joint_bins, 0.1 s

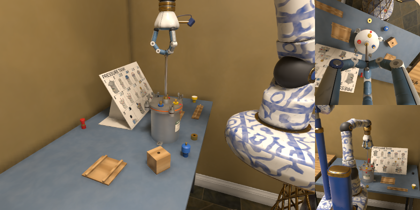R joints -39 18 -57 93 16 78 -98, 481 -45 368, -1 1 -100, 21 98 1, 5, tips 0 -12 132, 8 5 132, -9 5 132. Torso joints 581. Base. Camera 276 649 453, 30 -87 -38, -94 -33 0

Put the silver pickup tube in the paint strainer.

129 130 130 134 130 121 127 0 128 128 128 128 128 128 128 128 128 128 128 128 128
